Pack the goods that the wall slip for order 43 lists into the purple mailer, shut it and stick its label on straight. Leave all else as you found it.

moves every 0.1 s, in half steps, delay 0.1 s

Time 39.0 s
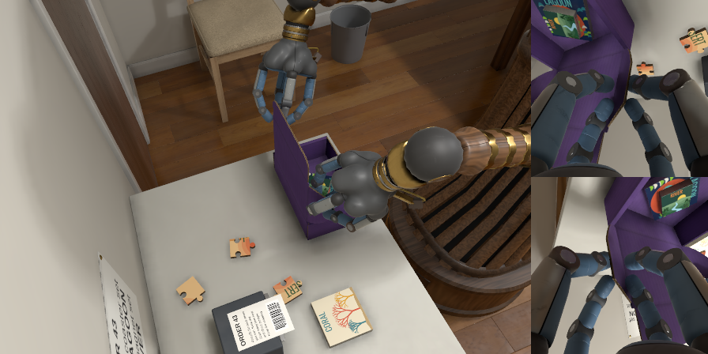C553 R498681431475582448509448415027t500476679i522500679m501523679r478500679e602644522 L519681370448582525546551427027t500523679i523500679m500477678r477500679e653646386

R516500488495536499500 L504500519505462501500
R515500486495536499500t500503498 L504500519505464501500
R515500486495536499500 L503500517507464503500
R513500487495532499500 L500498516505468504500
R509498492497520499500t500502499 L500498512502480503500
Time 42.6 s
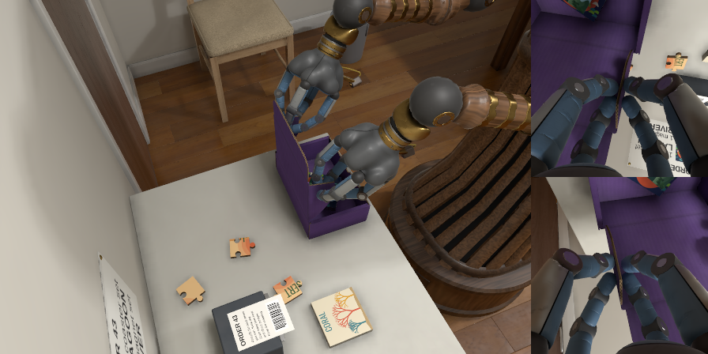C553 R504680425451580465466446423016t500478679i515500679m500514679r483499680e625648504 L521680378440580497575554462014t500520680i514500680m500486680r483501680e664648395

R510504501500502507500i494500500m500495500 L510504505497498507500i493500499m500507499
R522510505498504515500i494500500m500494500 L520510509492498514500t500498499i497500499m500503499r504499498
R537516510496504524500i493500499m500494499r500501499 L533518515487496522500t500493497i491499495m501509495r512499495
R543524514493506530500t500505498i492500495m501492495r510500496 L541526517485494525500t500488494i484499489m501516489r520499490
R543532514492506533500t500510495i485501489m501485489r518500491 L544532518483494529500t500485492i479499485m501522485r524499486
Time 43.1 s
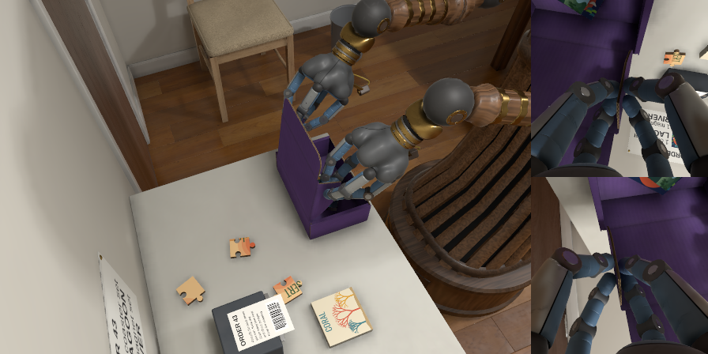C553 R509683427440572465472440425012t500479679i510499681m499510681r482499679e634649508 L525683380431572490569560460009t500518679i510501679m499489679r485501679e674649399

R539538514493506535500t500514492i479501485m501479485r523500487 L540538516484494531500
R536544513493506535500r520501488 L536544513484494531500t500488493m500520487r520497488
R532546514496504535500m500480487r518502489 L532548511481496530500
R524546513499500533500t500511494i480502487r517503490 L527548507478500525500r518496489
R519544512504496530500 L521544504477504521500
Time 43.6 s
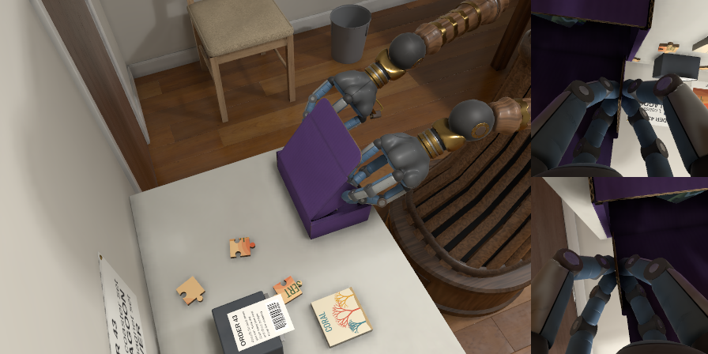C553 R518692431419547465490430429008t500482677i509498679m500509678r488498677e656647517 L535692382415547476553570451006t500516678i510501679m500490678r488502678e696646409

R512534509506496522500r516504491 L515534502481504514500
R508524505504498514500 L510524501486504508500
R502512503502498508500 L505514501
Lm498520487r517494490
R499502503t500508495r516506490
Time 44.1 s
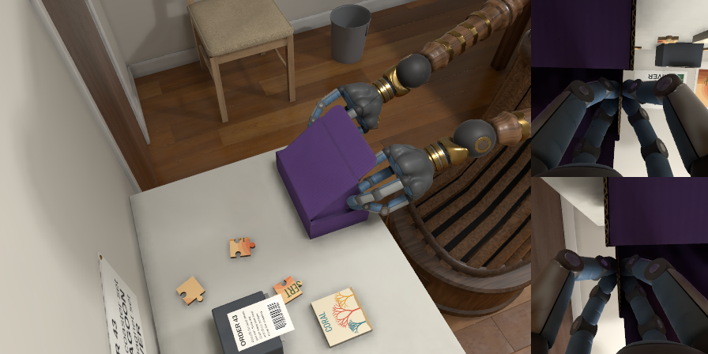C553 R520697432414535463504432426006t500484677i510499679m500509678r488497677e664645513 L537698383410535474543568441005t500515677i510501679m500491678r489503678e699645417

hold
Rt500507496i483501489m500484490r513504492
Rt500502499i493500497m500494497r505502498
Rt500499500i501500500m500501500r499500500
Rt500499500r499500500 Lt500490494r517493490
Rt500498500i501499499m500501499r498500500
Rt500497500i501499499m500501499r498500500
R500500500t500496500i503499499m500502499r496500500 Lr516492490
Rr497500500
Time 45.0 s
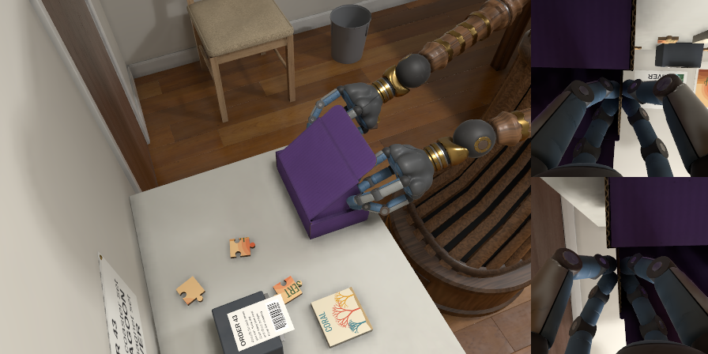C553 R520698432414535463504433426012t500482677i513500679m500513679r486497678e664645513 L537698383410535474544568441005t500515677i510501679m500491678r489502678e700645417

Rt500501500m499502500
Rt500503500m499501500
R505498501t500504500
R521492508 Lt501490494m497521486r516491490
R542484515
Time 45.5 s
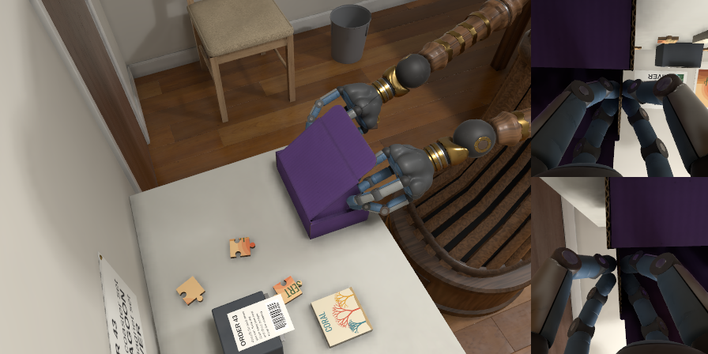C553 R520698432414535464503433426014t500482677i515499678m500515678r483497678e664645513 L537698383410535474544568441005t500515677i510501679m500491678r489502678e700645417

R559476525500500500500
R567472534502500499500
R540480543502498496500t500499500i502500500m500503500r498501500 Lt501491494i479500486r516490490
R503492547505496492500t500498501i506501500m501506500e492496561
R482496548505494492500t500497502r497502501e476500557
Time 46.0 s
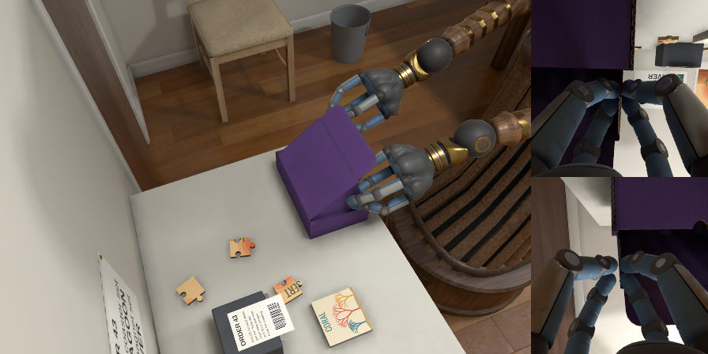C553 R533693440415538463503434425013t500483677i515499678m499515678r482497677e676640522 L537698383410535474543568441005t500515677i510501679m500490678r488502678e699645417

R474496551505494490500t500497502e471500553
R465496550508492486500m500502501e457504549 Lt501491495i478500485r516489491
R454496547510490485500r499501501e447508539
R445494540510488482500t500494500i505500500m500506500r494501500e440514520
R437492527512486477500t500491500i508500500m500508500r491500500e426520501
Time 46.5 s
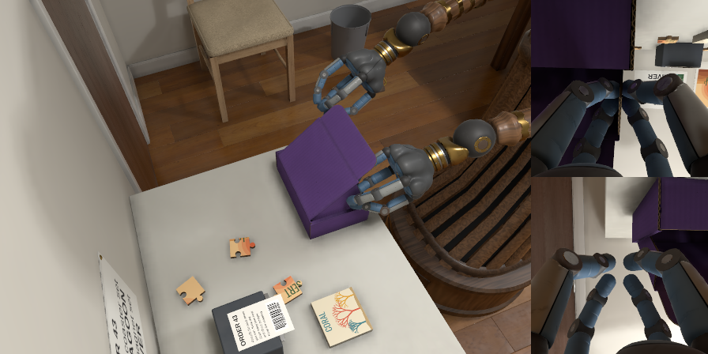C553 R524692455424551460501439421023t500479679i521500678m500521679r479500679e663642537 L537698383410535474544568441005t500515677i510501679m500490678r488502678e699645417

R435484509512482474500t500496500i504500500m500504500r495500500e414524477
R445480491512482469500t500494500i507500501m500507501r493500501
R456478478511482468500 Lt501492496i477499485m496521486
R462476472509482469500t500491500i510500500m500510500r490500500
R464476471507480470500t500497500i504500500m500504500r497500500
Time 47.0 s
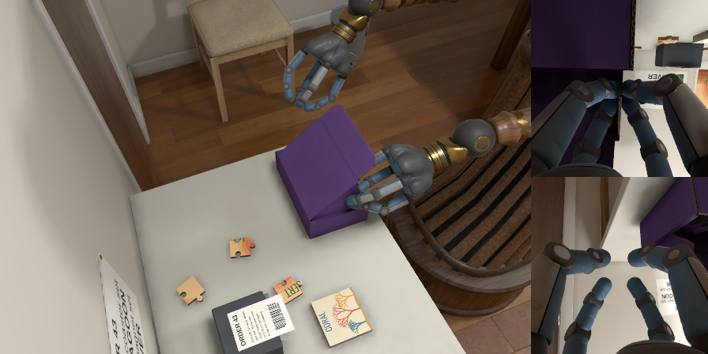C553 R510689455445571455500446416040t500470679i529500679m500530679r470500679e644647528 L537698383410535474544568441005t500515677i510501679m500490678r488502678e700645417

R466478467507480470500t500494500i507500500m500507500r493500500
R467478464507480470500t500497500i504500500m500503500r497500500
R467478461507480470500t500492500i509500500m500508500r491500500 Lt501492495i476500484
R470478458505480469500t500497500i504500500m500503500r496500500
R471480457502480468500t500493500i507500500m500508500r492500500
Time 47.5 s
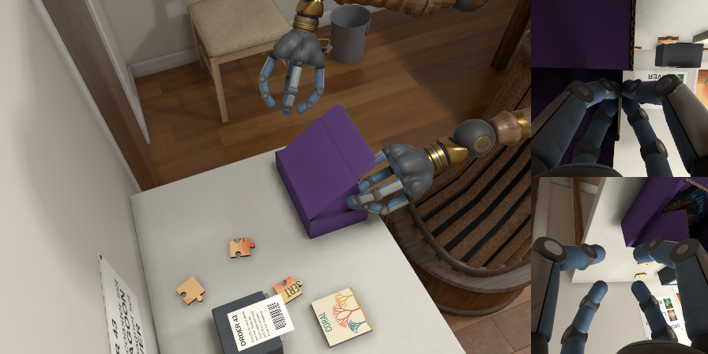C553 R501684445477584451503450413057t500462679i538500679m500538679r462500679e617647500 L537698383410535474544568441005t500515678i510500679m500490678r488502678e700645417

R473482451500478469500t500497500i503500500m500504500r497500500 L502502499
R475486443497476472500t500492500i508500500m500509500r492500500
R481490434493478474500t500497500i504500500m500503500r497500500 Lt501493495i476499483m495522485
R487494424490478476500t500492500i508500500m500508500r492500500 Lt501493496
R493502415488478479500t500497500i503500500m500503500r496500500
